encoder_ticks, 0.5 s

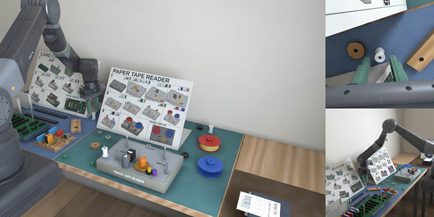R joints -20 69 61 0 50 120, 670 157 795, -1 0 -100, -99 17 1, 37. Torso joints 510. Base. Camera -280 -650 1389, 82 37 -43, 42 -91 4
1817,2833,2744,2049,2617,3415,37,510,0,0,2048

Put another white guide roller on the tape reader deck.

1818,2858,2740,2049,2596,3413,38,510,0,0,2048
